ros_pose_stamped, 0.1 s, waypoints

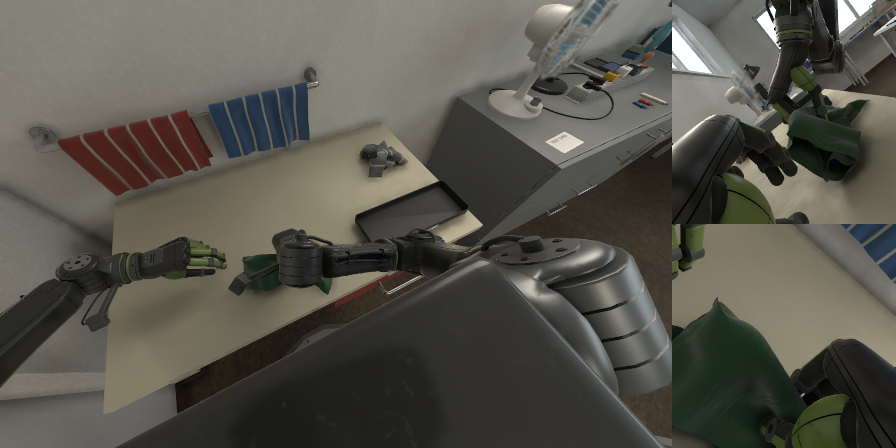R 337 -23 822, -1 1 -100, 100 -1 -1, 0, tips 20 38 124, 21 54 126, 2 48 126, -13 62 121, -27 49 109. L 396 146 832, -7 -61 -79, 11 78 -61, 31, tips 15 -24 124, 23 -70 126, 6 -70 125, -10 -40 66, -21 -39 60. Base. Head -26 57. Camera 84 -29 1348, 49 -24 -84, -44 -90 0
right_pose: {position: {x: 0.3366, y: -0.0228, z: 0.8220}, orientation: {x: -0.710, y: -0.704, z: -0.003, w: 0.007}}
right_gripper: {position: 0.0000}
right_thumb: {thumb_x: 0.0201, thumb_y: 0.0384, thumb_z: 0.1240}
right_index: {index_x: 0.0209, index_y: 0.0541, index_z: 0.1261}
right_middle: {middle_x: 0.0020, middle_y: 0.0477, middle_z: 0.1259}
right_ring: {ring_x: -0.0127, ring_y: 0.0618, ring_z: 0.1212}
right_little: {little_x: -0.0275, little_y: 0.0489, little_z: 0.1091}
left_pose: {position: {x: 0.3960, y: 0.1460, z: 0.8323}, orientation: {x: -0.066, y: -0.944, z: 0.324, w: 0.017}}
left_gripper: {position: 0.0310}
left_thumb: {thumb_x: 0.0147, thumb_y: -0.0241, thumb_z: 0.1241}
left_index: {index_x: 0.0235, index_y: -0.0701, index_z: 0.1256}
left_middle: {middle_x: 0.0065, middle_y: -0.0700, middle_z: 0.1252}
left_ring: {ring_x: -0.0101, ring_y: -0.0399, ring_z: 0.0662}
left_little: {little_x: -0.0214, little_y: -0.0390, little_z: 0.0597}
base: {forward: 0.0000, left: 0.0000, turn_left: 0.000}
head: {pan: -0.450, tilt: 1.001}

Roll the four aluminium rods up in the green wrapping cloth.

right_pose: {position: {x: 0.3365, y: -0.0232, z: 0.8190}, orientation: {x: -0.710, y: -0.704, z: 0.002, w: 0.006}}
right_thumb: {thumb_x: 0.0181, thumb_y: 0.0624, thumb_z: 0.1135}
right_index: {index_x: 0.0199, index_y: 0.0387, index_z: 0.1200}
right_middle: {middle_x: 0.0044, middle_y: 0.0397, middle_z: 0.1215}
right_ring: {ring_x: -0.0126, ring_y: 0.0605, ring_z: 0.1211}
right_little: {little_x: -0.0279, little_y: 0.0494, little_z: 0.1089}
left_pose: {position: {x: 0.3961, y: 0.1461, z: 0.8323}, orientation: {x: -0.064, y: -0.945, z: 0.322, w: 0.017}}
left_gripper: {position: 0.0313}
left_thumb: {thumb_x: 0.0147, thumb_y: -0.0238, thumb_z: 0.1241}
left_index: {index_x: 0.0234, index_y: -0.0701, index_z: 0.1248}
left_middle: {middle_x: 0.0065, middle_y: -0.0702, middle_z: 0.1252}
left_little: {little_x: -0.0216, little_y: -0.0400, little_z: 0.0585}
head: {pan: -0.445, tilt: 0.999}
